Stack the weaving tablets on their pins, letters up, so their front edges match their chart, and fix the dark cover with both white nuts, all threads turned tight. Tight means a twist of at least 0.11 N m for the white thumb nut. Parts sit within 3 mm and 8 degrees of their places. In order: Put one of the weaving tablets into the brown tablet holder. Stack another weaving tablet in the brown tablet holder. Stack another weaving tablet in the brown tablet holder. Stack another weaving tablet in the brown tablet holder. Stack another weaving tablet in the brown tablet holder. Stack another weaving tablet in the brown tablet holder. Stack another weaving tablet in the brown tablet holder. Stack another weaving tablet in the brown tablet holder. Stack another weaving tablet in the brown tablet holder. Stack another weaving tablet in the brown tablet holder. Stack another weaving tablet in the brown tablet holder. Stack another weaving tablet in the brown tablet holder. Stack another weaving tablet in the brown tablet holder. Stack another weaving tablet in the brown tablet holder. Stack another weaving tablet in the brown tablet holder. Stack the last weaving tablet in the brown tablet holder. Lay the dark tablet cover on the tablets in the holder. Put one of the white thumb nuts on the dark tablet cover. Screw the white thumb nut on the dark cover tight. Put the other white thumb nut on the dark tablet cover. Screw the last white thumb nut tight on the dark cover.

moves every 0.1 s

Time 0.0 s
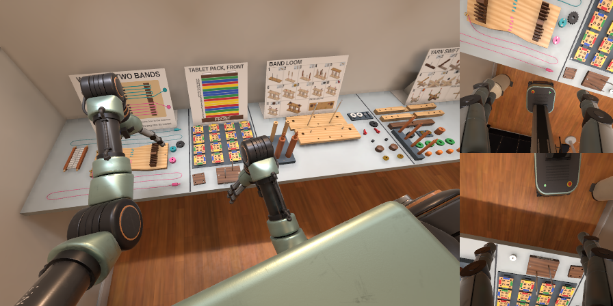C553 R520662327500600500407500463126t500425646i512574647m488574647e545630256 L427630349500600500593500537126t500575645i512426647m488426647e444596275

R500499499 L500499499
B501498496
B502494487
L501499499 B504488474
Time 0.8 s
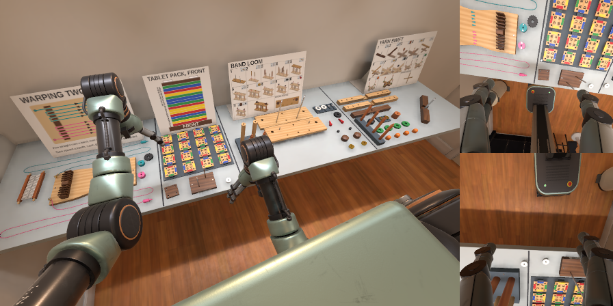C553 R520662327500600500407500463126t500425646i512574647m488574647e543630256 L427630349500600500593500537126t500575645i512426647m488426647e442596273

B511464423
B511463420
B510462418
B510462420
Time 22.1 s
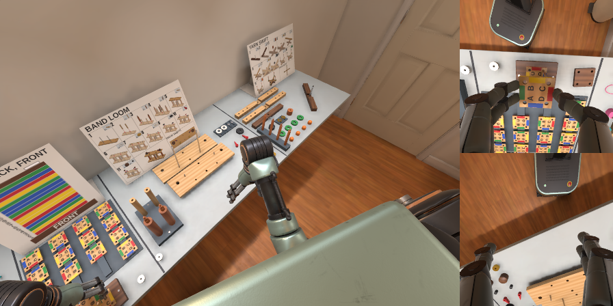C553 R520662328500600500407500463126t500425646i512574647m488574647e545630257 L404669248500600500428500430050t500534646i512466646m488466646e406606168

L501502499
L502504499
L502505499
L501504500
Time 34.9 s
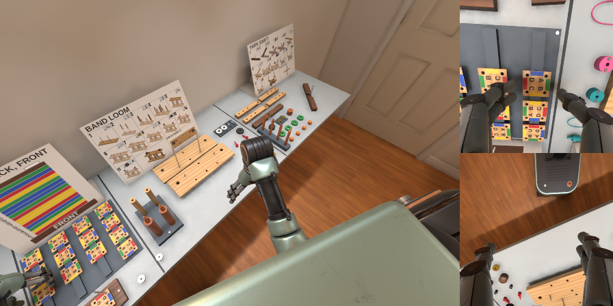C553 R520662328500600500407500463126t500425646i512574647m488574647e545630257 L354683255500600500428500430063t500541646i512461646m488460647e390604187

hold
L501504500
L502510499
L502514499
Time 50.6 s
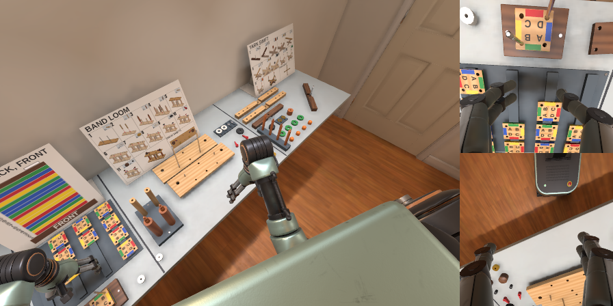C553 R520662328500600500407500463126t500425646i512574647m488574647e545630257 L384682264500600499428499430064t500541646i512460647m488460646e409618187

L452503518
L460502512
L471501509501500500500
L484500505
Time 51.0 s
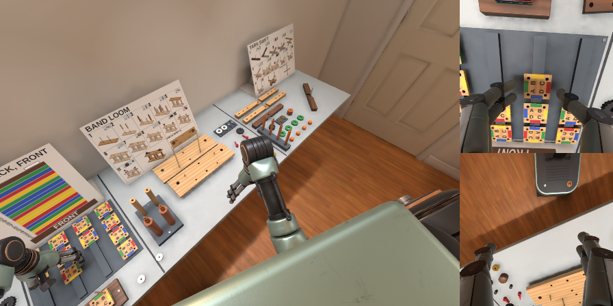C553 R520662327500600500407500463126t500425646i512574647m488574647e546630257 L369683269500600500429500430064t500541646i512460647m488460646e402616196

hold
hold
L502499499
hold
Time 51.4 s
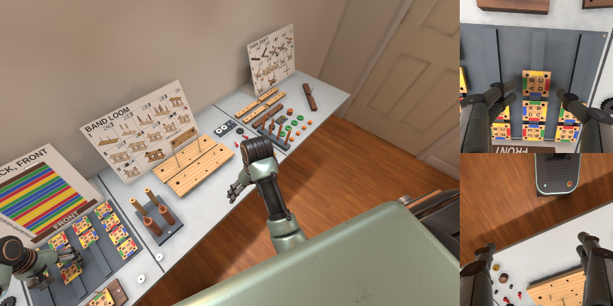C553 R520662327500600500407500463126t500425646i512574647m488574647e545630257 L369683270500600500428500430064t500541646i512460647m488460646e401616197

hold
L501504499
L502510499
L502514499
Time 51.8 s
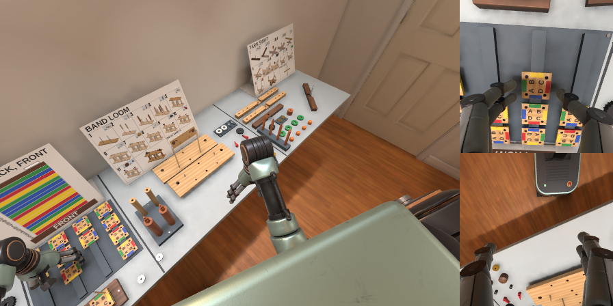C553 R520662327500600500407500463126t500425646i512574647m488574647e545630257 L369686270500600500429500430064t500541646i512460647m488460646e402617198

L502514499
L501511499
L501509499
L500505499
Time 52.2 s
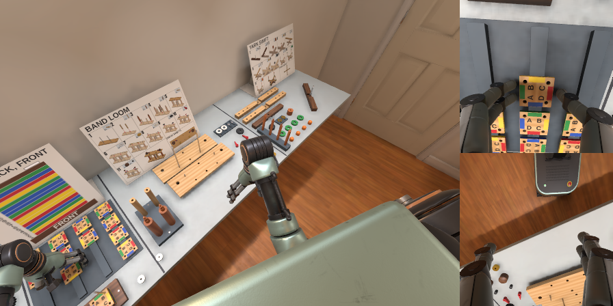C553 R520662327500600500407500463126t500425646i512574647m488574647e545630257 L369691269500600500428500430064t500541646i512460647m488460646e404618199

hold
hold
Lt500496500i500504500m500504500
Lt500495500i500505500m500505500
Lt500495500i500505500
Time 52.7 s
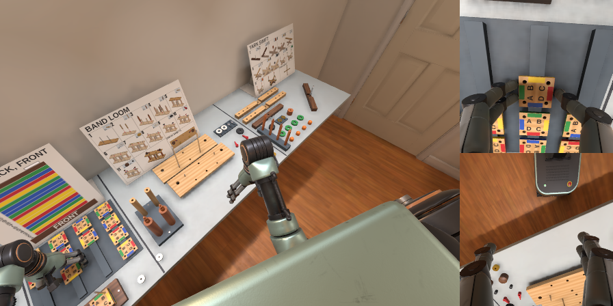C553 R520662327500600500407500463126t500425646i512574647m488574647e545630257 L369691269500600500428500430057t500537646i512463647m488464646e404619199

Lt500495500i500505500m500505500
Lt500495500i500505500m500505500
Lt500495500i500505500m500505500
Lt500497500i500502500m500501500
Lt500496499i500502500m500502500
hold
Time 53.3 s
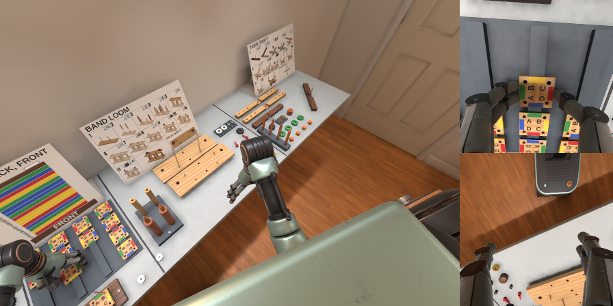C553 R520662327500600500407500463126t500425646i512574647m488574647e545630257 L369691269500600500428500430051t500535646i512466647m488466647e404619199

Lt500494498i500504499m500504499
Lt500495499
hold
hold
L504487499
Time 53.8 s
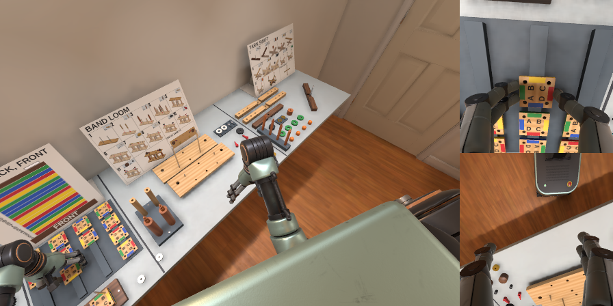C553 R520662327500600500407500463126t500425646i512574647m488574647e545630257 L369691269500600500428500430050t500534645i512467647m488467646e404619199

L507475497
L516465491
L528462485
L536462482
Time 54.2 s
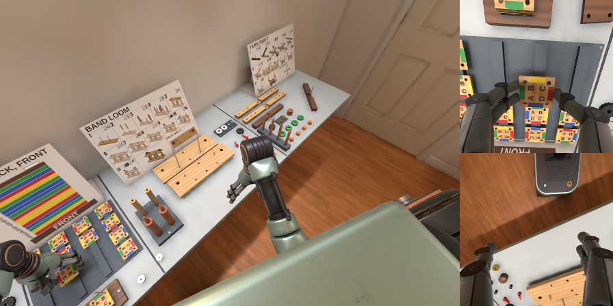C553 R520662327500600500407500463126t500425646i512574647m488574647e546630257 L375679266500600500428500430050t500534645i512467647m488467646e401615191

L539466480
L541471478
L542477477
L542488474
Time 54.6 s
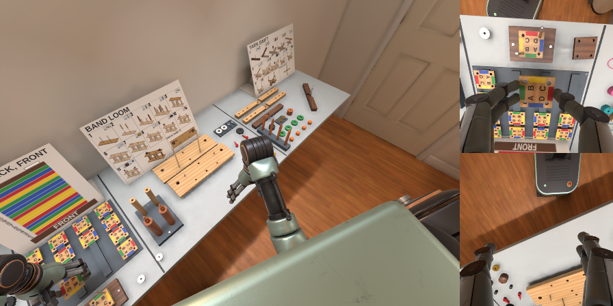C553 R520662328500600500407500463126t500425646i512574647m488574647e545630257 L391667258499600500428500430050t500534645i512467647m488467646e399608178

L540498472
L533506476
L523509483
L512507492500501500500
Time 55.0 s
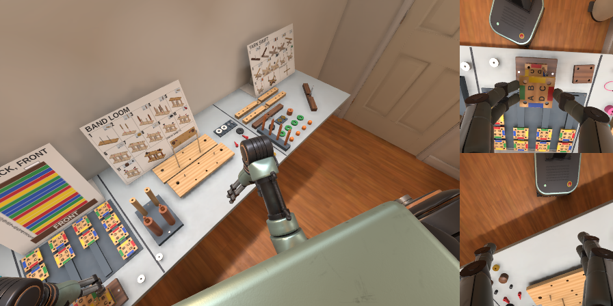C553 R520662328500600500407500463126t500425646i512574647m488574647e545630258 L403669249500600500429500430050t500534645i512467647m488467646e405606169

hold
hold
hold
L500501499500500499500
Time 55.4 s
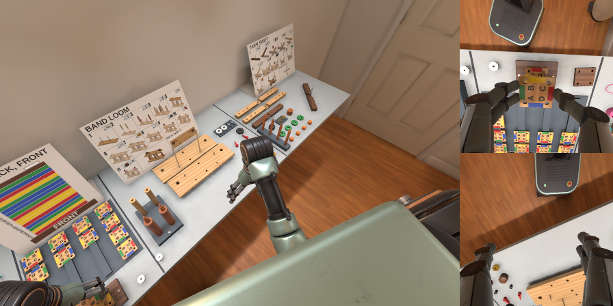C553 R520662328500600500407500463126t500425646i512574647m488574647e545630257 L404669248500600500428500431050t500534645i512467647m488467646e407607168

L501503499
L501505499
L502504500
L501504500
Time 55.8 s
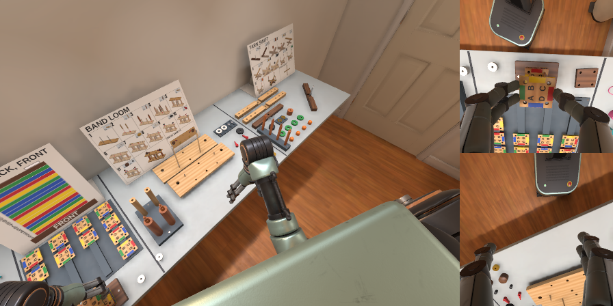C553 R520662328500600500407500463126t500425646i512574647m488574647e545630257 L404671248501600500428501431050t500534645i512467647m488467646e408608169

L501503500
L501503499
L501503499
L501503499
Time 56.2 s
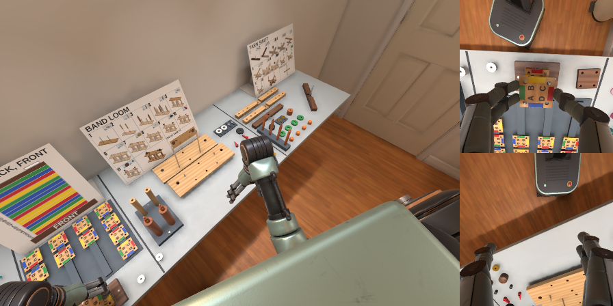C553 R520662328500600500407500463126t500425646i512574647m488574647e545630257 L404673248501600500428501431050t500534645i512467647m488467646e410609169

L501504499
L501507499
L501512499
L501519500
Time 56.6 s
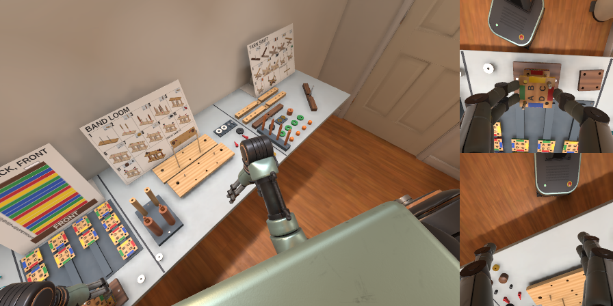C553 R520662328500600500407500463126t500425646i512574647m488574647e545630257 L404676248501600500428501431050t500534645i512467647m488467646e412611169

L501523500
L501521499
L501514499t500496500i500503500m500503500
L501508499t500499500i500501500m500501500
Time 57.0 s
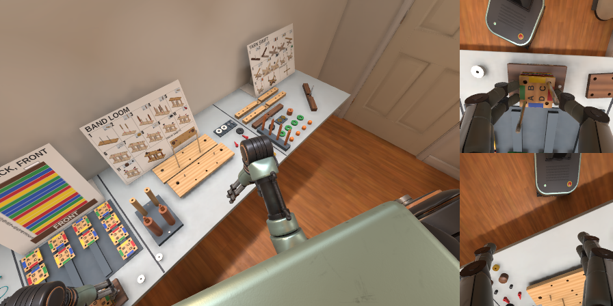C553 R520662328500600500407500463126t500425646i512574647m488574647e545630257 L404685248501600500428500431051t500534645i512467647m488467646e419615171

L501503500t500501500i500499500m500499500
Lt500502500i500498500m500498500
Lt500503500i500496500m500496500
Lt500504500i500495500m500495500
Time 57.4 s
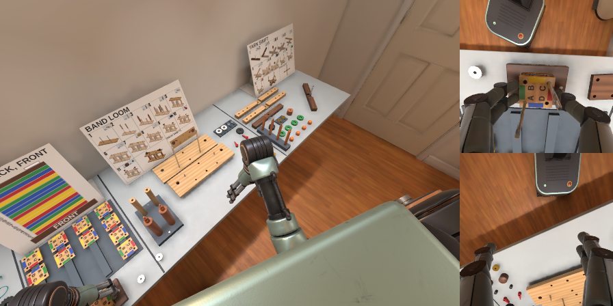C553 R520662328500600500407500463126t500425646i512574647m488574647e545630257 L404686248501600500428501431055t500536646i512465647m488465646e420616171

Lt500505500i500495500
Lm500497500
L500499499t500502500
L495493505
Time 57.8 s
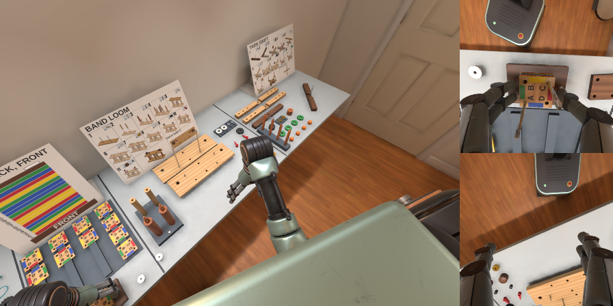C553 R520662328500600500407500463126t500425646i512574647m488574647e545630257 L404686248501600500428501431063t500541646i512460647m488461646e420615171

L487487513
L476485524
L466488532
L457494530
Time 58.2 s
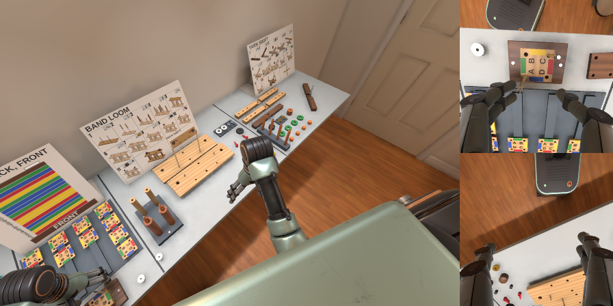C553 R520662328500600500407500463126t500425646i512574647m488574647e545630258 L395681257501600500428501431063t500541646i512460647m488461646e412617180

L451498522
L446501513
L444502507
L443502504
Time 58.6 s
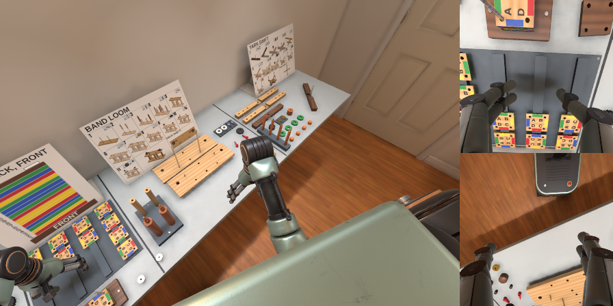C553 R520662327500600500407500463126t500425646i512574647m488574647e545630257 L374681264501600500428501431063t500541646i512460647m488461646e400614190

L445502504
L446502505
L448502505
L456501504
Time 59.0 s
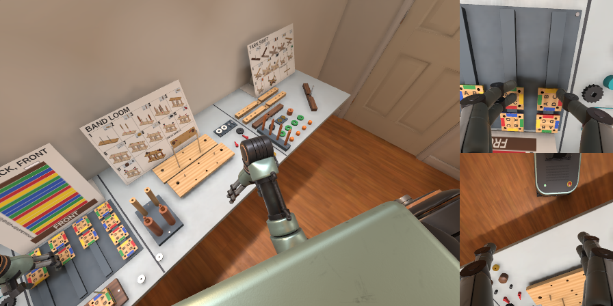C553 R520662328500600500407500463126t500425646i512574647m488574647e545630257 L351683266501600500428501431063t500541646i512460647m488461646e393610200

L468500502
L483499500
L494499499
hold
